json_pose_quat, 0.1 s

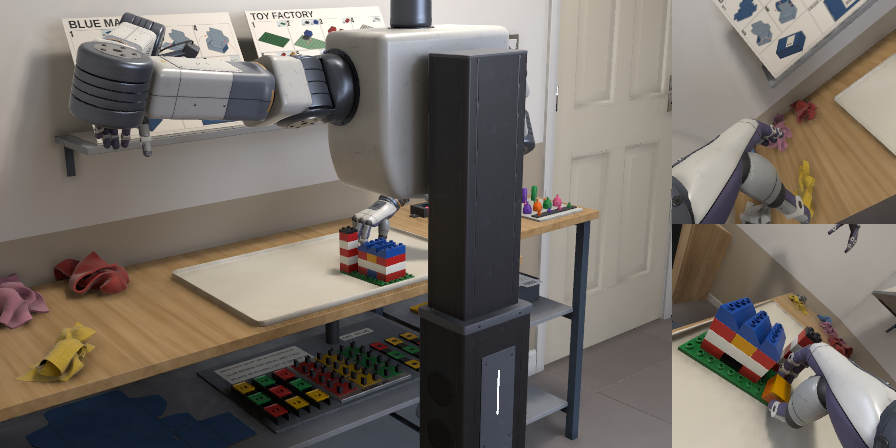R 485 -237 35, -4 28 -96, -10 95 29, 28, tips 16 24 125, 24 66 126, 6 67 125, -10 43 56, -22 42 51. L 380 381 396, 0 0 -100, -100 0 0, 96, tips 15 12 123, 21 -106 124, 4 -106 125, -13 -107 122, -28 -104 102. Base. Camera -1052 956 658, 78 -56 -27, -59 -81 -3
{"right": {"position": [0.485, -0.237, 0.035], "rotation": [0.011, 0.054, -0.988, -0.144], "gripper": 0.028, "thumb": [0.016, 0.024, 0.125], "index": [0.024, 0.066, 0.126], "middle": [0.006, 0.067, 0.125], "ring": [-0.010, 0.043, 0.056], "little": [-0.022, 0.042, 0.051]}, "left": {"position": [0.380, 0.381, 0.396], "rotation": [0.000, 0.708, -0.707, 0.000], "gripper": 0.096, "thumb": [0.015, 0.012, 0.123], "index": [0.021, -0.106, 0.124], "middle": [0.004, -0.106, 0.125], "ring": [-0.013, -0.107, 0.122], "little": [-0.028, -0.104, 0.102]}, "base": [0.000, 0.000, 0.000]}

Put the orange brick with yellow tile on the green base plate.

{"right": {"position": [0.485, -0.237, 0.034], "rotation": [0.010, 0.055, -0.988, -0.145], "gripper": 0.013, "thumb": [0.014, 0.038, 0.122], "index": [0.023, 0.059, 0.124], "middle": [0.006, 0.062, 0.123]}, "left": {"position": [0.380, 0.380, 0.397]}}
